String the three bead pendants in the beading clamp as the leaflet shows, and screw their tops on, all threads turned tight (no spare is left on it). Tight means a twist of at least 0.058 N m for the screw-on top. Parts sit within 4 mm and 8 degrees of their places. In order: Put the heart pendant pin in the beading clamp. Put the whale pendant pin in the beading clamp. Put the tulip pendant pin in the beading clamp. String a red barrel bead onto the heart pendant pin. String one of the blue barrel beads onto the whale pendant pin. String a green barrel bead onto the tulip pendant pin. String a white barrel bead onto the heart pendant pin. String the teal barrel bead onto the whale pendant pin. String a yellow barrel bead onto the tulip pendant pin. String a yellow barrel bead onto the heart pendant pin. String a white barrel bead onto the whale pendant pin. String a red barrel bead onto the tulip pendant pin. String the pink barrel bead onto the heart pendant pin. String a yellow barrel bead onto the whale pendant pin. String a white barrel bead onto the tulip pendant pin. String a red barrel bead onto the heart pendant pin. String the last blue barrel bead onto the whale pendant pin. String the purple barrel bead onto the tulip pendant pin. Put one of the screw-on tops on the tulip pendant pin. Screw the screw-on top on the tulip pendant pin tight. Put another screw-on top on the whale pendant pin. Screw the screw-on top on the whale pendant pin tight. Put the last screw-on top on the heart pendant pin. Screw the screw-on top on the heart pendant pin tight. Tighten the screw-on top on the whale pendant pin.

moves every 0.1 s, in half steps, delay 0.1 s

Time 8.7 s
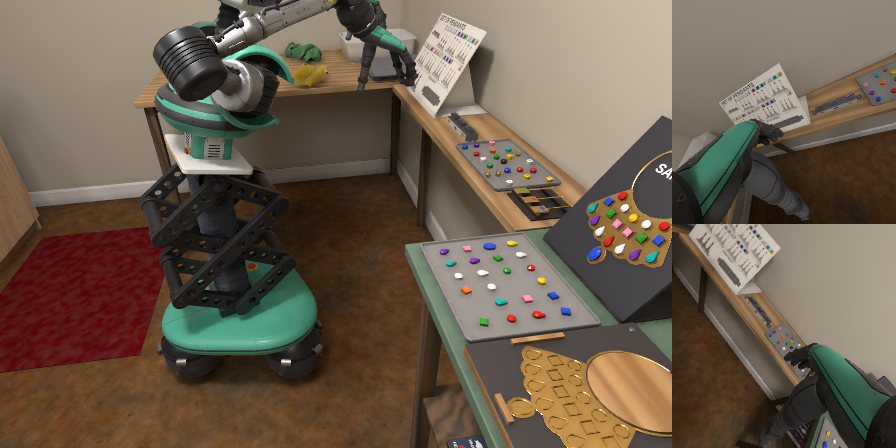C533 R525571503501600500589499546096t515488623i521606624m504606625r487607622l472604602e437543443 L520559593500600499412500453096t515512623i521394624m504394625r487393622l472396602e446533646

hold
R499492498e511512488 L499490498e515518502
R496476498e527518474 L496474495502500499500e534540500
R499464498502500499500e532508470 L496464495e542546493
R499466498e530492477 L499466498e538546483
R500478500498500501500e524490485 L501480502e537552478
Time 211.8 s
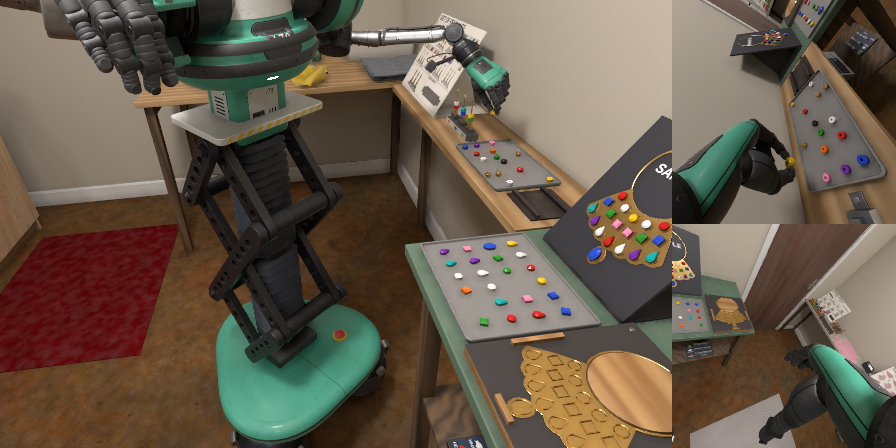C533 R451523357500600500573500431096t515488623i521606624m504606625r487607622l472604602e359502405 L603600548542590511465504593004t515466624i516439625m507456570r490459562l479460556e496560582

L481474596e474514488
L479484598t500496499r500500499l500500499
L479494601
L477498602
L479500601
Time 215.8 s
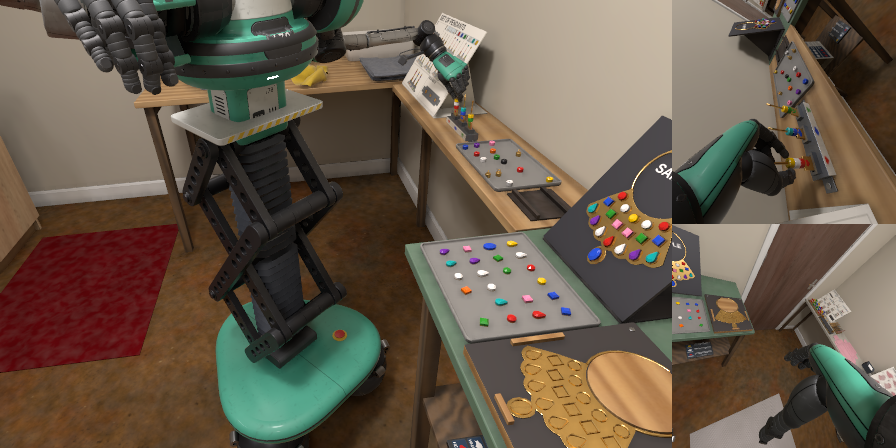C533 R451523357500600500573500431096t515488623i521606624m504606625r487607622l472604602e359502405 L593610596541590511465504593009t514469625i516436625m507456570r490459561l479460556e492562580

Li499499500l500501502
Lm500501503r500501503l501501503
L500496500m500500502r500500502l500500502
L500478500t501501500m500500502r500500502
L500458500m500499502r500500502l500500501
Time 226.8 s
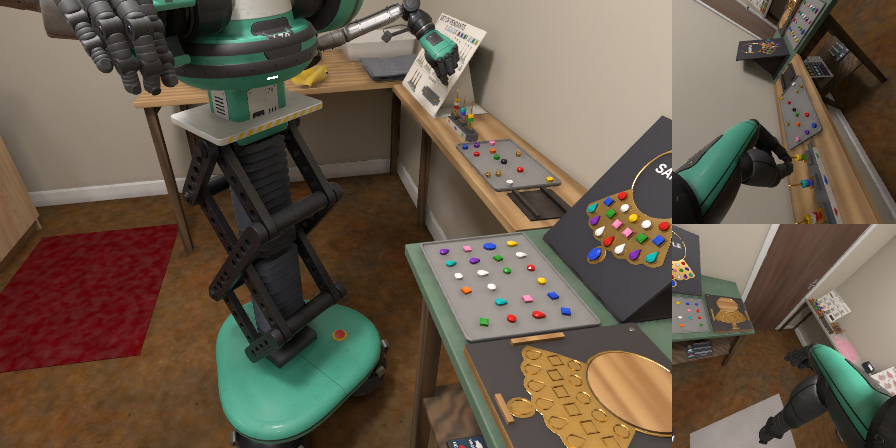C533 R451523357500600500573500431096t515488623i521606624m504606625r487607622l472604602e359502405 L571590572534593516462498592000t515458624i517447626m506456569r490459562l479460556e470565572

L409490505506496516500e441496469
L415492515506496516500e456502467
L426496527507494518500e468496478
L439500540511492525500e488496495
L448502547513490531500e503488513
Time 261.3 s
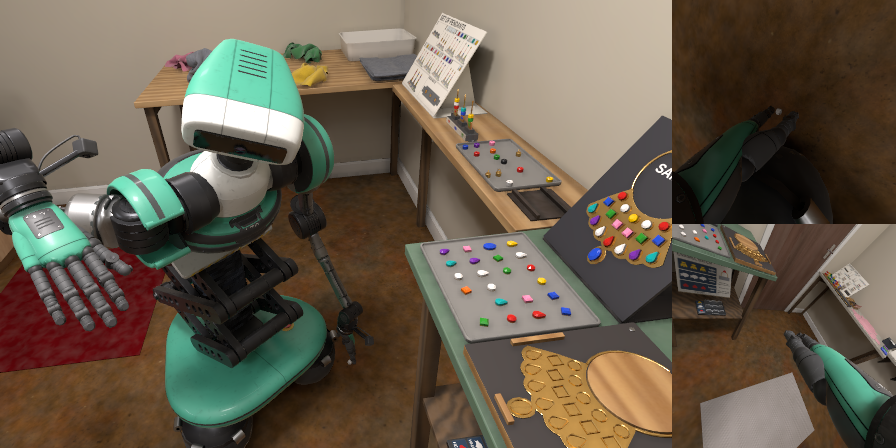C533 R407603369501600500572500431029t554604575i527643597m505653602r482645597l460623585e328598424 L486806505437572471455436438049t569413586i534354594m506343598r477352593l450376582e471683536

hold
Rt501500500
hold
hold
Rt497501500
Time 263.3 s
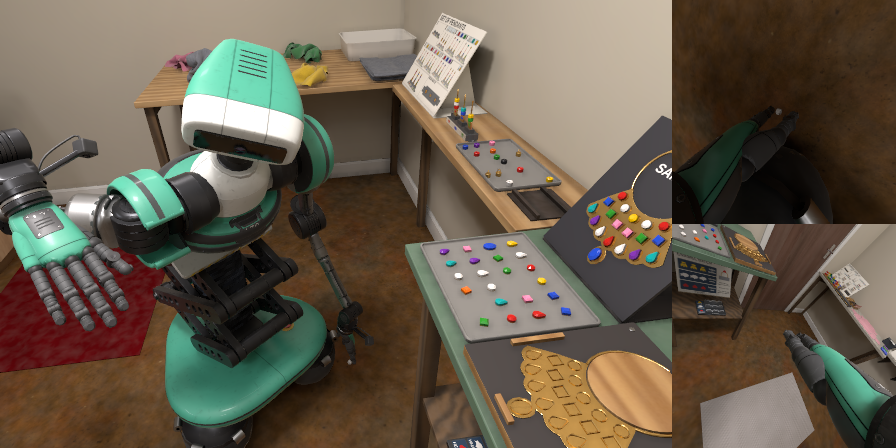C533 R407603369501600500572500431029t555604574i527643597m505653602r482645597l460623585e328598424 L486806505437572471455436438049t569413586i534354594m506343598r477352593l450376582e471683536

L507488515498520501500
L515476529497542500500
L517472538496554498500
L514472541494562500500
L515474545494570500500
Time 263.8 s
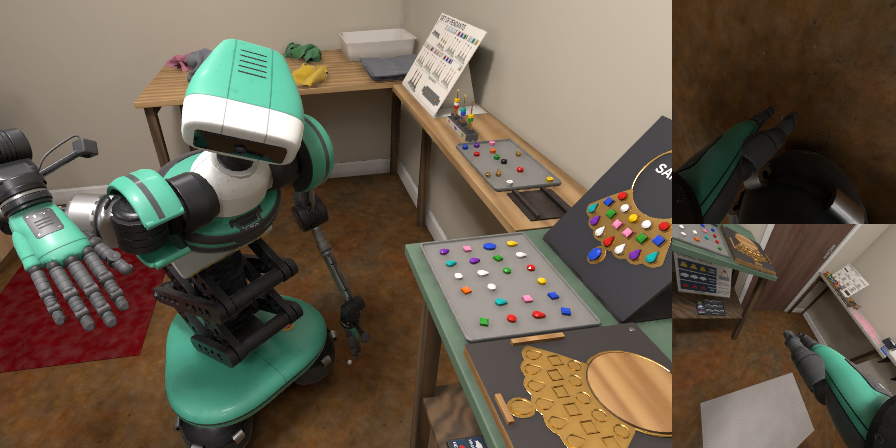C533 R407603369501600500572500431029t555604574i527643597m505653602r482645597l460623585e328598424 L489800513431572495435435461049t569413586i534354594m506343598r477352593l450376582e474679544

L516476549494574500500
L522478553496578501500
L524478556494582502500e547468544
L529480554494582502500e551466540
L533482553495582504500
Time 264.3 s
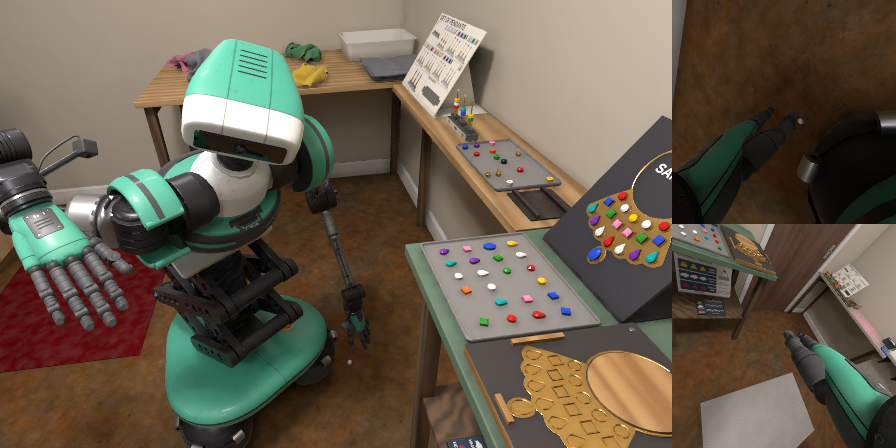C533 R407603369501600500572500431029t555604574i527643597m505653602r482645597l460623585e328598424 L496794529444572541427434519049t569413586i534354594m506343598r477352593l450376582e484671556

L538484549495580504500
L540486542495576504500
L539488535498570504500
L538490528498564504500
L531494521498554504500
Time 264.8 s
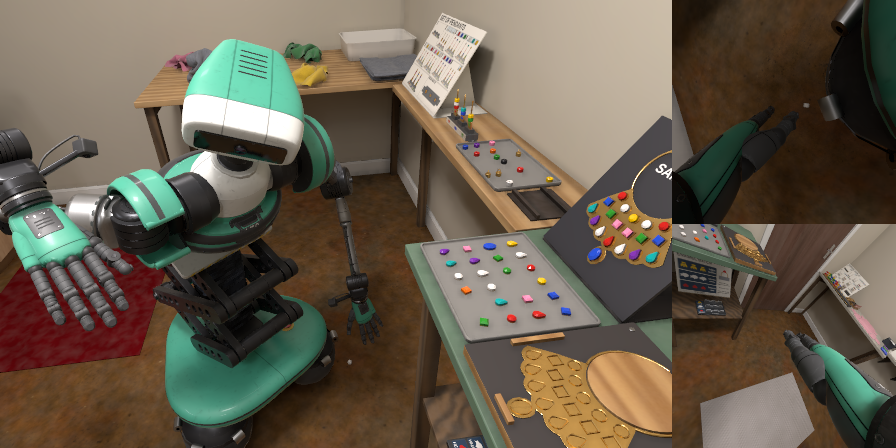C533 R407603369501600500572500431029t555604574i527643597m505653602r482645597l460623585e328598424 L508791541481572566460433562049t569413586i534354594m506343598r477352593l450376582e496664561

L526496515500544503500
L515498508498526501500
hold
L498500501500500500500
L500500500
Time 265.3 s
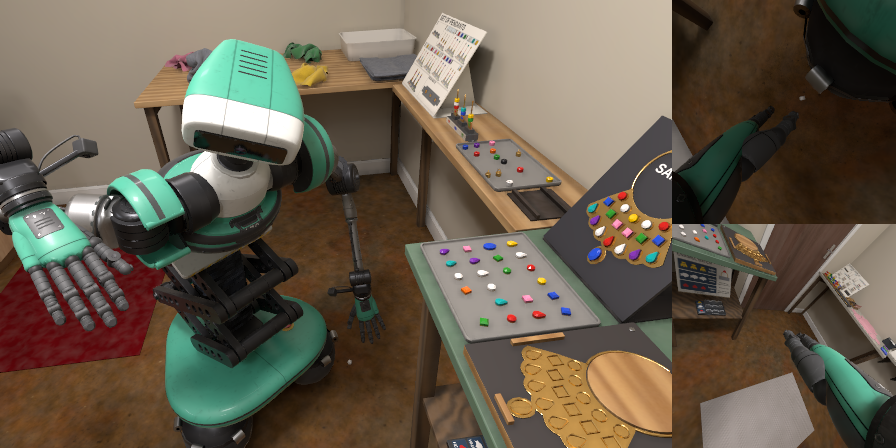C533 R407603369501600500572500431029t555604574i527643597m505653602r482645597l460623585e328598424 L512790543494573568475433569049t569413586i534354594m506343598r477352593l450376582e499662561

L503500500500502500500
L510500502500518500500
L517500504501538502500
L520504501501552504500
L523508499501560504500
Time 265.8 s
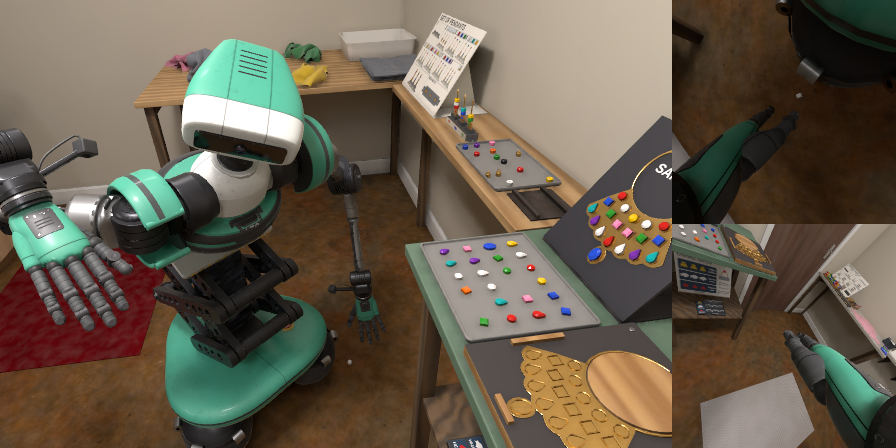C533 R407603369501600500572500431029t555604574i527643597m505653602r482645597l460623585e328598424 L515791543510572569494432573049t569413586i534354594m506343598r477352593l450376582e502662560

L524510495501568504500
L525512489501574504500
L521514482501580504500
L517516474501582504500
L511518467503582503500
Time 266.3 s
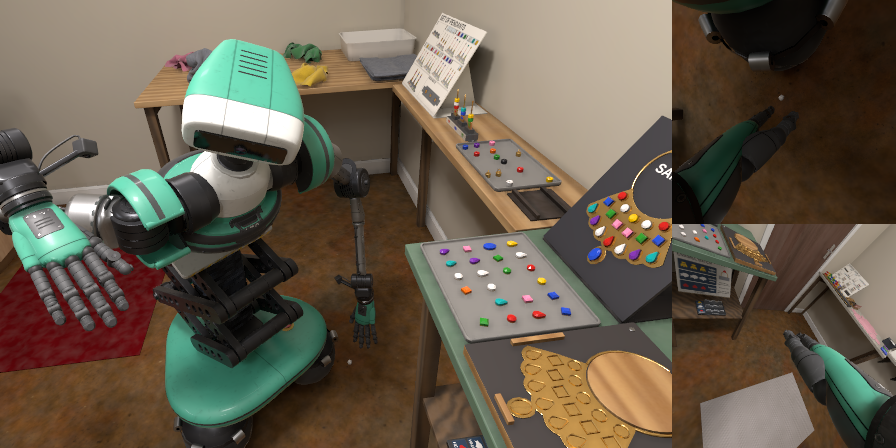C533 R407603369501600500572500431029t555604574i527643597m505653602r482645597l460623585e328598424 L523794539550572548545431557049t569413586i534354594m506343598r477352593l450376582e507663555

L506522461504582502500
L497524457504580502500
L492524457504576502500
L483526456504572502500
L476526457503566500500
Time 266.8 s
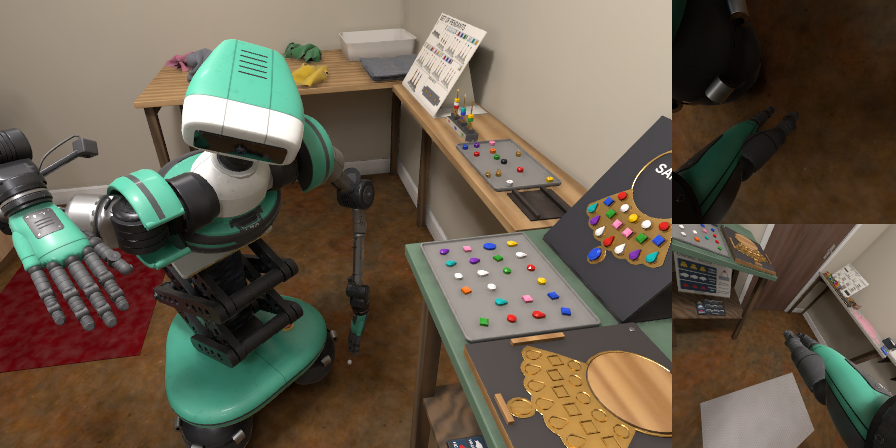C533 R407603369501600500572500431029t555604574i527643597m505653602r482645597l460623585e328598424 L523801526569572505571430508049t569413586i534354594m506343598r477352593l450376582e509669546

L470526462502556499500
L470526468503544500500
L480516480503526500500
L493504492500508500500
hold
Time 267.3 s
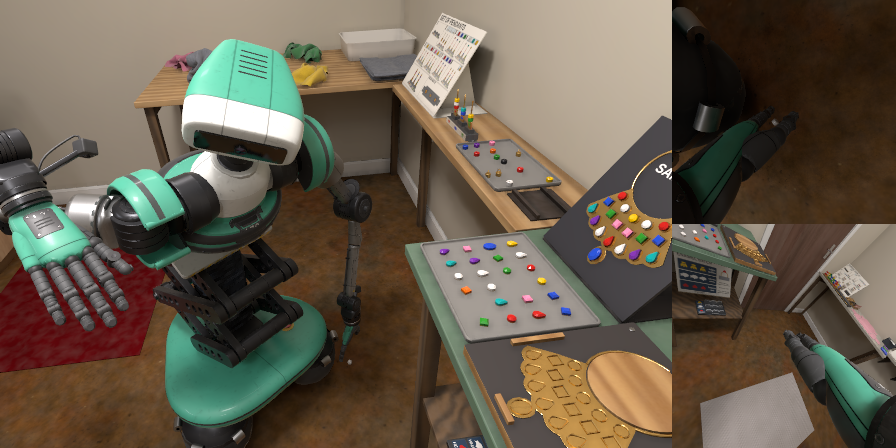C533 R407603369501600500572500431029t555604574i527643597m505653602r482645597l460623585e328598424 L517806518568571483569430483049t569413586i534354594m506343598r477352593l450376582e506674540

hold
hold
L500500500t502503502i499500500
Lt510525513i496504504m500503503r501501501l501500500
Lt502563528i492506507m499512508r504505505l504500501
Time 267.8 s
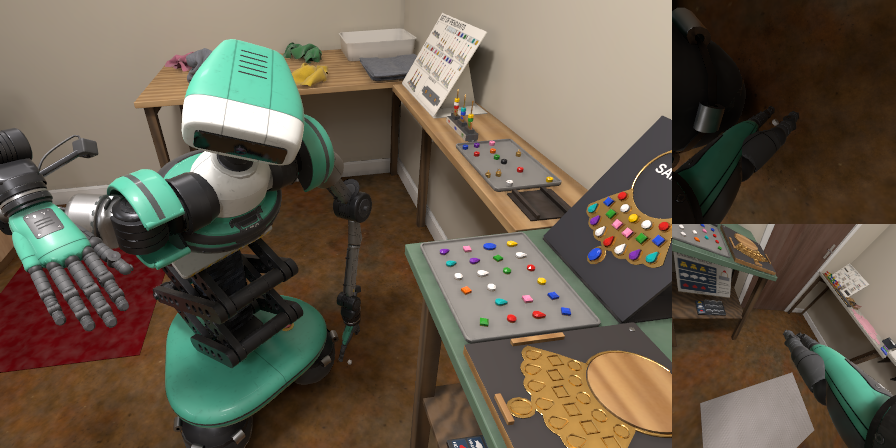C533 R407603369501600500572500431029t555604574i527643597m505653602r482645597l460623585e328598424 L517806518568572483570430483053t572418590i533356596m506344599r477352593l451376582e506674540

Lt473594529i490512510m499521510r507508507l508499502
Lt441597510i491508505m499520506r509513509l512499502
Lt445565496i495505502m499511501r507509505l513499502
Lt467532488i498502500l510499500
Lt489512491i500502501m500503500r501503501l506500500
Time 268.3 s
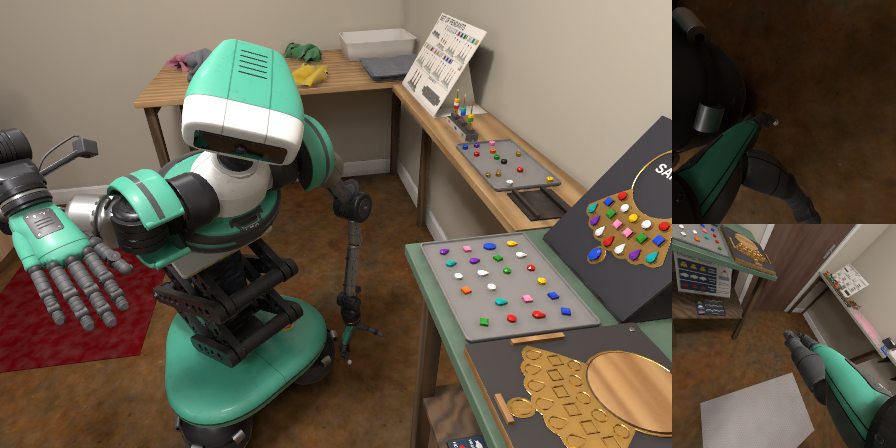C533 R407603369501600500572500431029t555604574i527643597m505653602r482645597l460623585e328598424 L517806518568572483570430483096t519531613i521368606m504367608r487366603l466376584e506674540

Lt498505495m500503500r500503501l503499499
Lt498503496
Lt498501498i500501500
hold
hold
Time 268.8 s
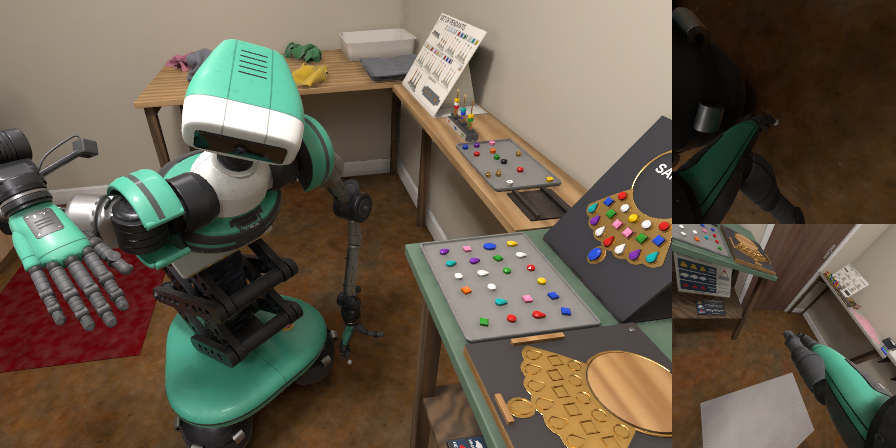C533 R407603369501600500572500431029t555604574i527643597m505653602r482645597l460623585e328598424 L517806518568572483570430483096t515536606i521370607m504370608r488369604l469375583e506674540

hold
hold
hold
L500514500494502500500
L502528499489504499500
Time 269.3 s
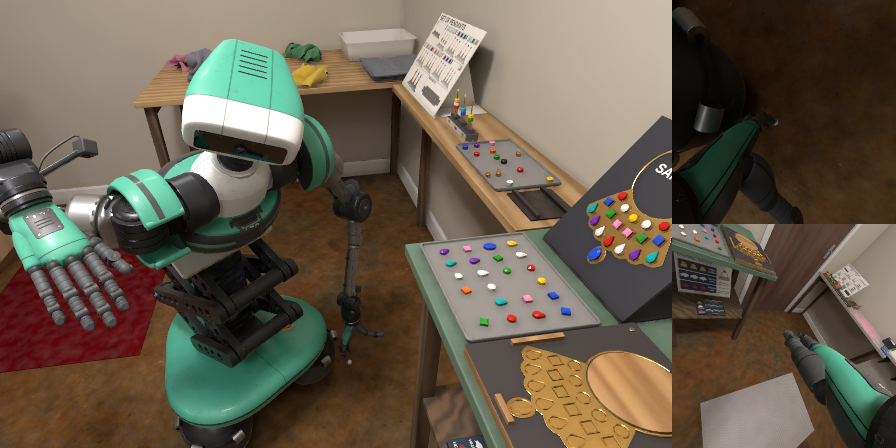C533 R407603369501600500572500431029t555604574i527643597m505653602r482645597l460623585e328598424 L517807518568571481569430484096t515536606i521370607m504370608r488369604l469375583e505675540

L500532500486504499500
L500528500486504499500
L497516503
hold
hold
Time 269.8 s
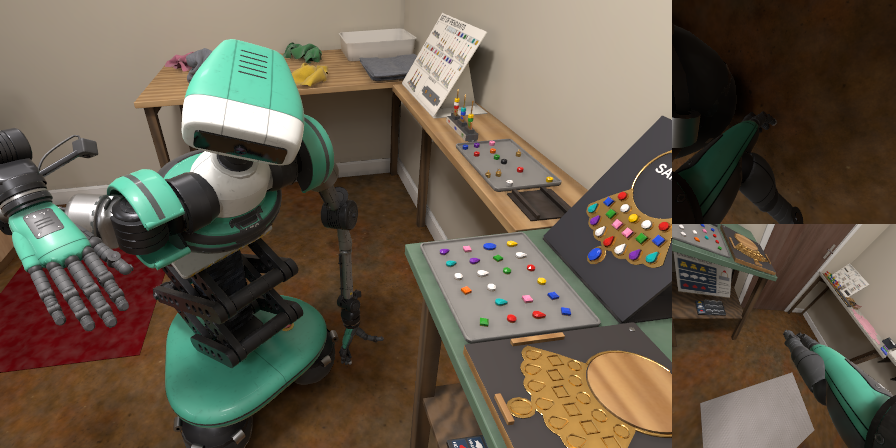C533 R407603369501600500572500431029t555604574i527643597m505653602r482645597l460623585e328598424 L517813518568569473569428488096t515536606i521370607m504370608r488369604l469375583e496679538

hold
L500502500
L500504500
L500504500498500501500
L500504500
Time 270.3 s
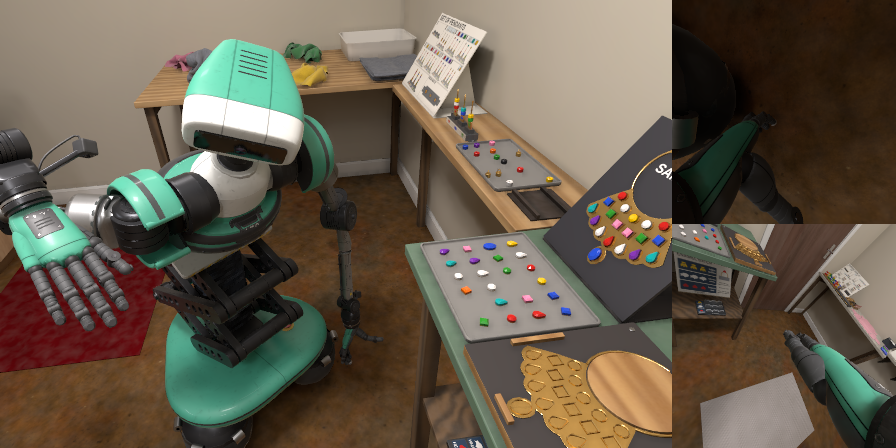C533 R407603369501600500572500431029t555604574i527643597m505653602r482645597l460623585e328598424 L517814518567569473569428489096t515536606i521370607m504370608r488369604l469375583e495680537

L500504500
L500504500
L500506500
L500506500
L503498497
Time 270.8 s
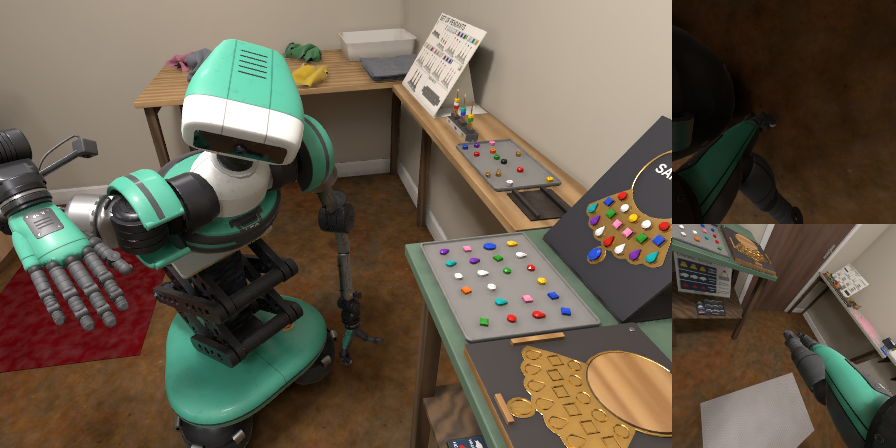C533 R407603369501600500572500431029t555604574i527643597m505653602r482645597l460623585e328598424 L517815518567570473570429489096t515536606i521369606m504370608r488369604l469375583e494681535

hold
hold
hold
L500498500
hold
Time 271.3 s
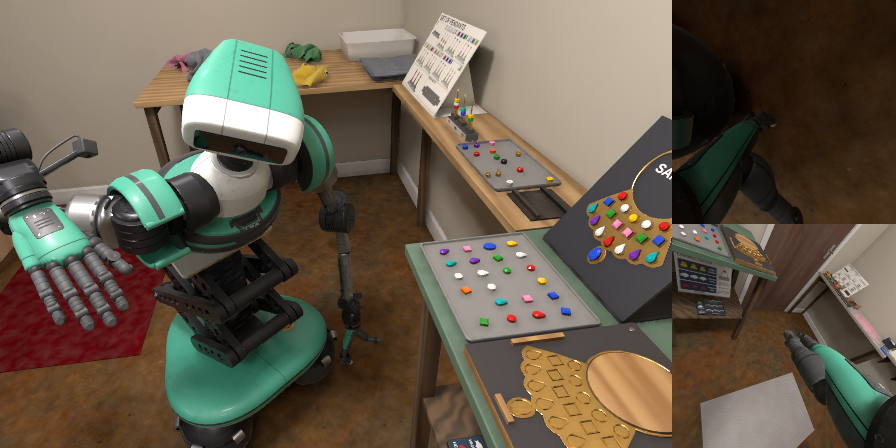C533 R407603369501600500572500431029t555604574i527643597m505653602r482645597l460623585e328598424 L517815518567569473569428489096t515536606i521370607m504370608r488369604l469375583e494681535

hold
hold
hold
hold
hold
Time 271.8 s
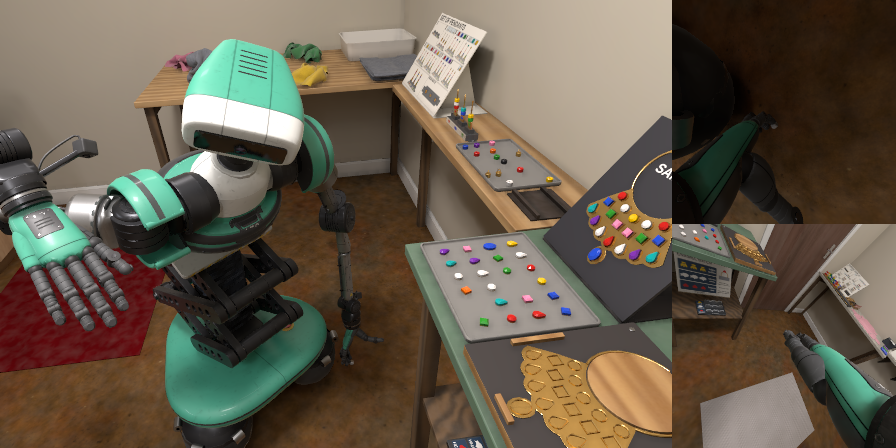C533 R407603369501600500572500431029t555604574i527643597m505653602r482645597l460623585e328598424 L517815518567569473569428489096t515536606i521370607m504370608r488369604l469375583e494681535

hold
L503488497
L504478499
L504474502
L501472502
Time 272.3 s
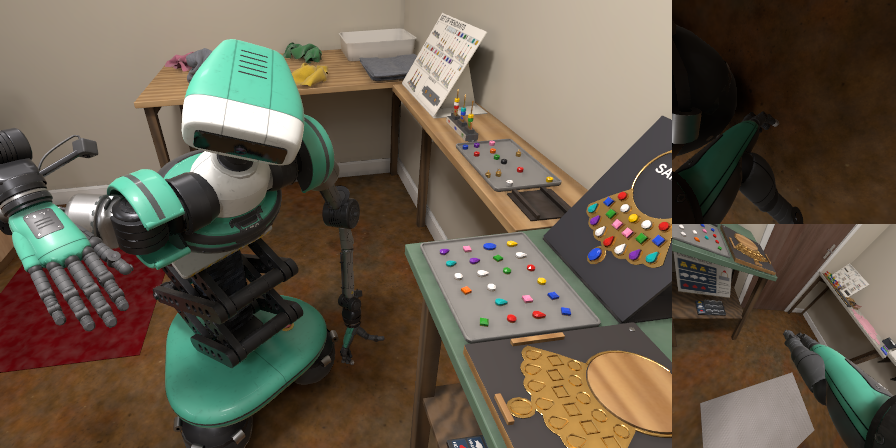C533 R407603369501600500572500431029t555604574i527643597m505653602r482645597l460623585e328598424 L518811518567569473569428489096t515536606i521370607m504370608r488369604l469375583e499678540

L502474499
L502478499
L502486499
hold
L503498500
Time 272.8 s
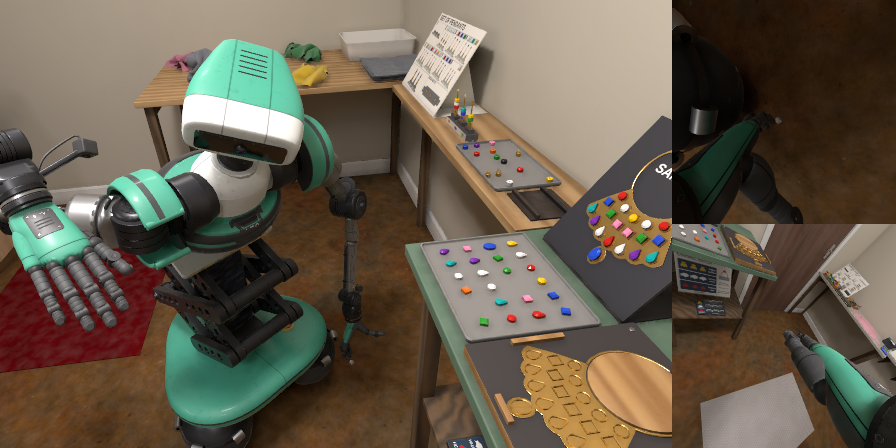C533 R407603369501600500572500431029t555604574i527643597m505653602r482645597l460623585e328598424 L518806517567569473569428489096t515536606i521370607m504370608r488369604l469375583e503674544

hold
hold
hold
hold
Lt504498502i500499500
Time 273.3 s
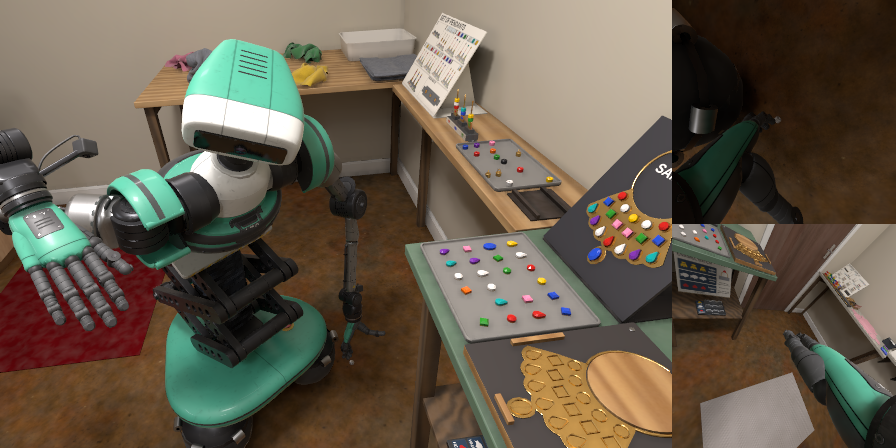C533 R407603369501600500572500431029t555604574i527643597m505653602r482645597l460623585e328598424 L519806517567569473569428489096t515536606i521370607m504370608r488369604l469375583e503674544

Lt528478512i503494497m500495500r499499500
Lt555442509i508489492m501485498r497496499l497500500
Lt557408491i510487489m501478493r494489495l492500500
Lt532402471i509492492m502481491r491486490l488500499
Lt503429471i506495494m501491495r493490493l486501498
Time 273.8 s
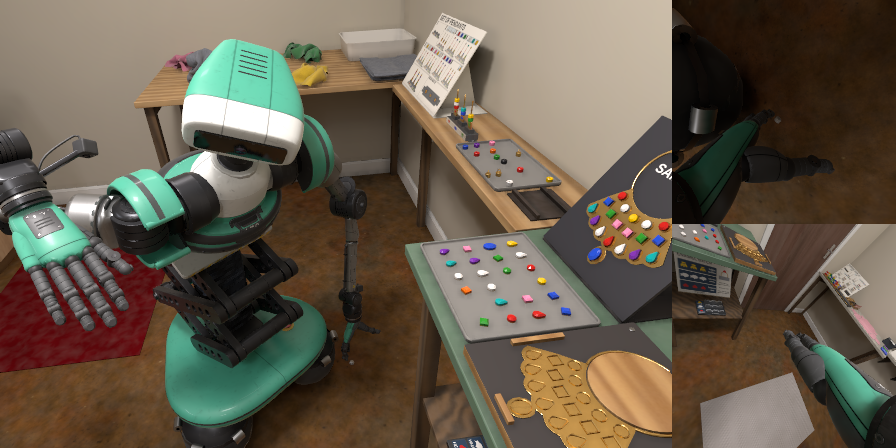C533 R407603369501600500572500431029t555604574i527643597m505653602r482645597l460623585e328598424 L519806517567569473569428489085t581451604i531356596m505347601r482358599l462375583e503674544

Lt491466485
Lt491487495m500498498r498498498l493501499
Lt495495498i500499499l496499497
Lt496496498
Lt498497498
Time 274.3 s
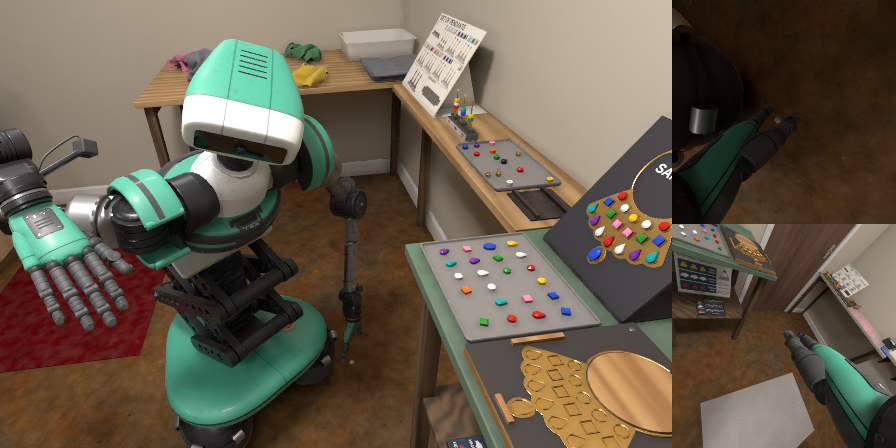C533 R407603369501600500572500431029t555604574i527643597m505653602r482645597l460623585e328598424 L518806517567569473569428489051t569414588i534354593m506343597r477352594l451378584e503674544

hold
hold
hold
hold
hold
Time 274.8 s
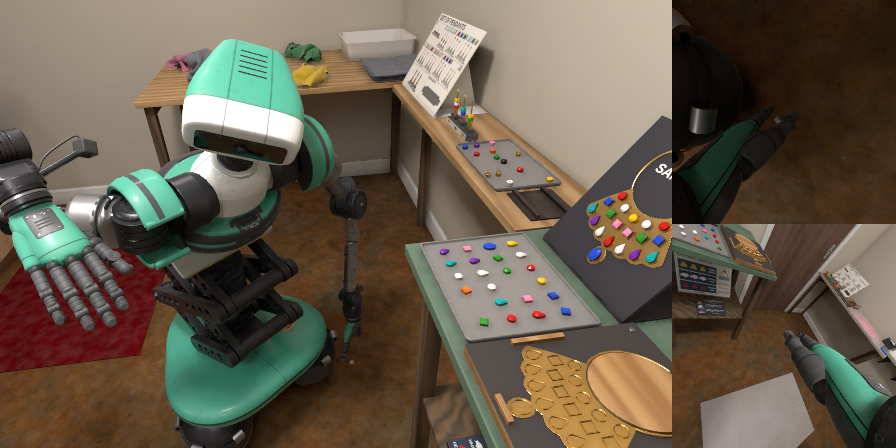C533 R407603369501600500572500431029t555604574i527643597m505653602r482645597l460623585e328598424 L519806517567569473569428489049t568412587i534354593m506343597r477352594l451378584e503674544

L500500497507500496500
L502500493515500493500
L503498492519502491500
L505498493522502492500
L506500492521500490500
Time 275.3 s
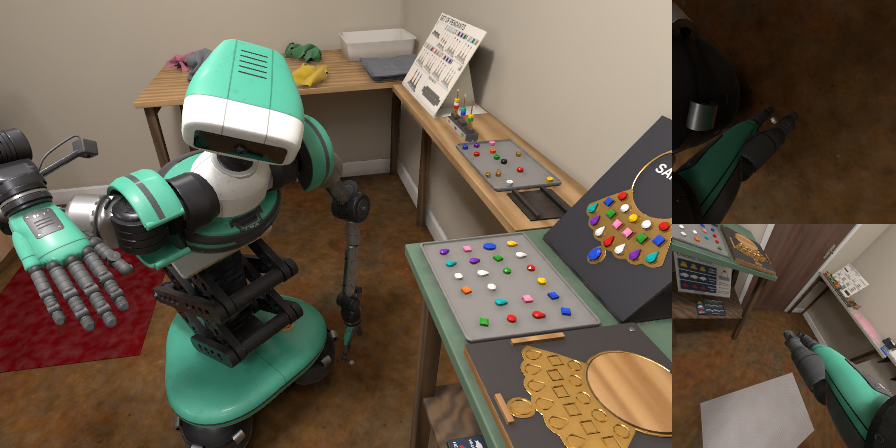C533 R407603369501600500572500431029t555604574i527643597m505653602r482645597l460623585e328598424 L519806516571568481564427478049t568412587i534354593m506343597r477352594l451378584e505675539

L505500490521500490500
L505498493521500490500
L503500492519500491500
L505500490519500491500
L505500490519502491500
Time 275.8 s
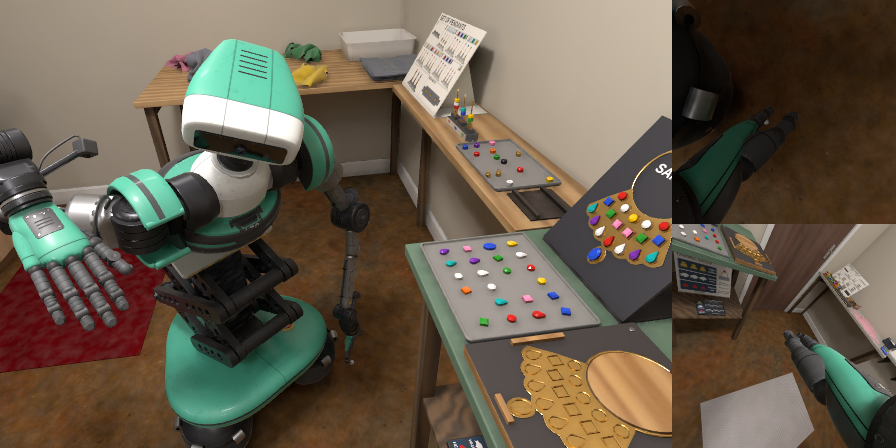C533 R407603369501600500572500431029t555604574i527643597m505653602r482645597l460623585e328598424 L521806515577564493558427464049t568412587i534354593m506343597r477352594l451378584e503679531

L505502493519502491500
L505504493518500493500
L502510496510500494500
L499514498
L498510501
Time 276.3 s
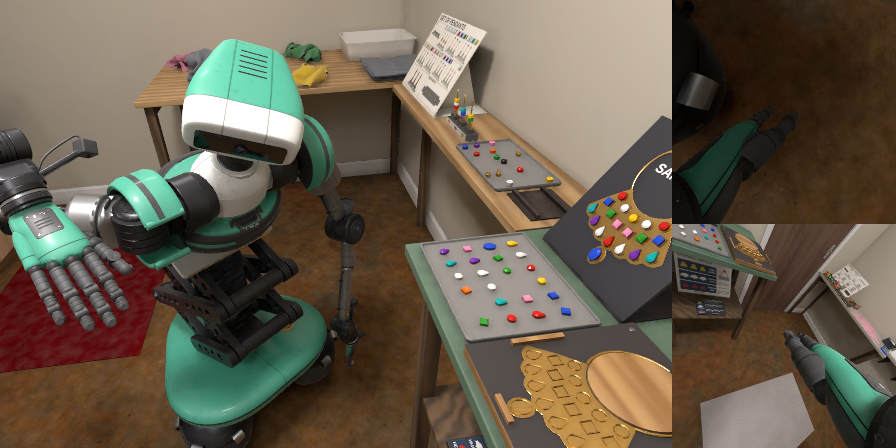C533 R407603369501600500572500431029t555604574i527643597m505653602r482645597l460623585e328598424 L522808514580560500553428455049t568412587i534354593m506343597r477352594l451378584e498683523

L500504500
hold
hold
hold
hold
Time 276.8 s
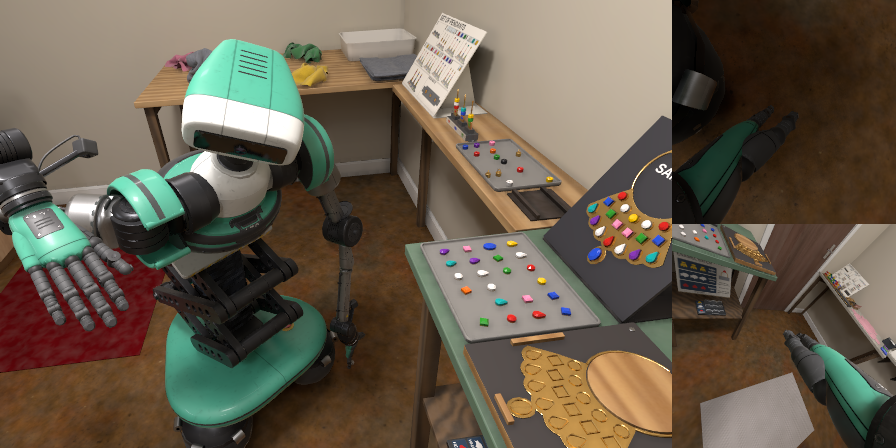C533 R407603369501600500572500431029t555604574i527643597m505653602r482645597l460623585e328598424 L522808514580560500553428455049t568412587i534354593m506343597r477352594l451378584e498683522

hold
L500502500
L500504500
L500504500
L500504500
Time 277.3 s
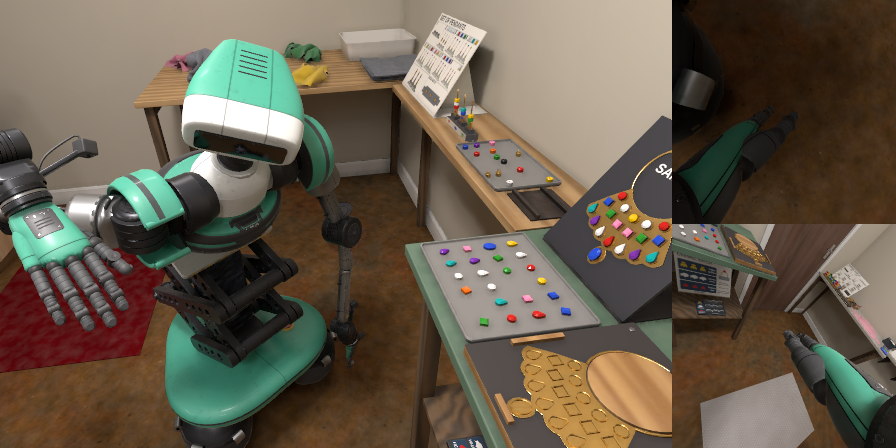C533 R407603369501600500572500431029t555604574i527643597m505653602r482645597l460623585e328598424 L522809514580560500553428455049t568412587i534354593m506343597r477352594l451378584e497684521

L500506500
L500506500
L502506499
L500506497
L500506500
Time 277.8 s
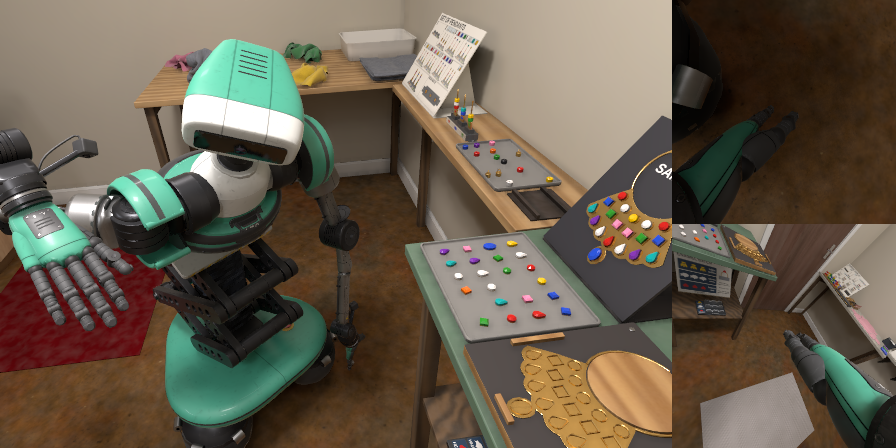C533 R407603369501600500572500431029t555604574i527643597m505653602r482645597l460623585e328598424 L522811514580560500553428455049t568412587i534354593m506343597r477352594l451378584e495685518

L500504500
L500504500
L501506502
L500506500
L499506498
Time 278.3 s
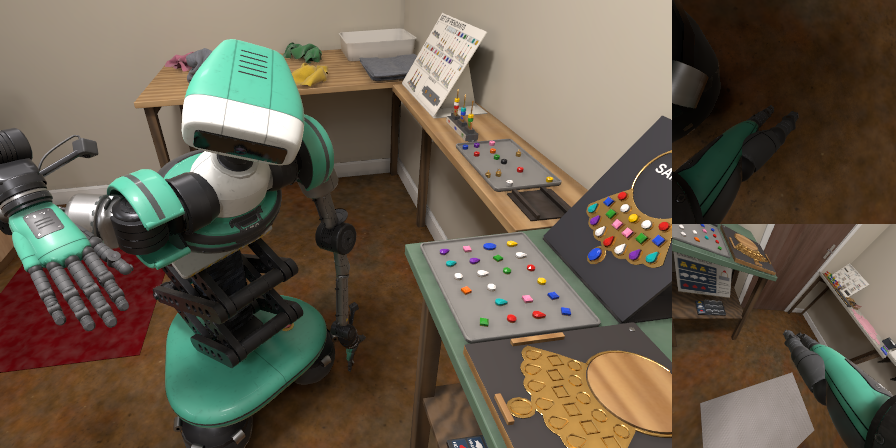C533 R407603369501600500572500431029t555604574i527643597m505653602r482645597l460623585e328598424 L522813514580560500553428455049t568412587i534354593m506343597r477352594l451378584e492686515

L502506499501500502500
L502506499
L501506502
L500506500
L500500500
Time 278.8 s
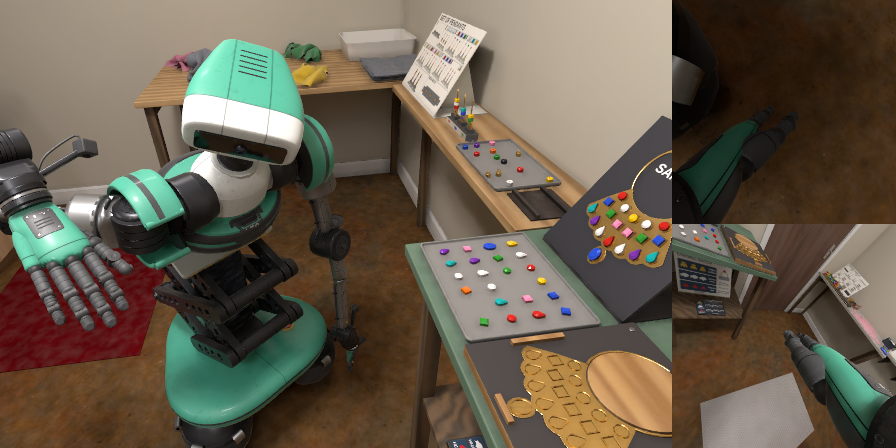C533 R407603369501600500572500431029t555604574i527643597m505653602r482645597l460623585e328598424 L522814513579561500554429455049t568412587i534354593m506343597r478352593l451378584e487686508

L497500503r499500500
Lr498499498
Lr499499498
L498498501r498498497
hold
